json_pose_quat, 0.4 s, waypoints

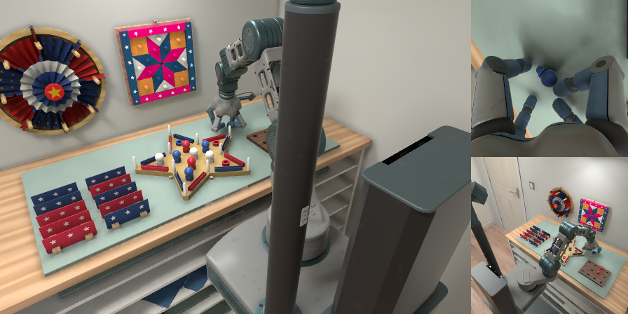R 660 -218 22, 28 -12 -95, -37 90 -22, 56, tips 0 -54 158, 20 0 125, 0 21 124, -50 0 158. Base. Camera -294 425 630, 68 -49 -55, -59 -81 -1
{"arm": {"position": [0.660, -0.218, 0.022], "rotation": [0.126, -0.204, 0.967, -0.089], "gripper": 0.056, "thumb": [0.000, -0.054, 0.158], "index": [0.020, 0.000, 0.125], "middle": [0.000, 0.021, 0.124], "ring": [-0.050, 0.000, 0.158]}, "base": [0.000, 0.000, 0.000]}

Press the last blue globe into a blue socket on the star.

{"arm": {"position": [0.681, -0.223, 0.105], "rotation": [0.025, -0.014, 0.999, -0.020], "thumb": [0.000, -0.054, 0.157], "middle": [0.000, 0.020, 0.124], "ring": [-0.053, 0.000, 0.158]}}
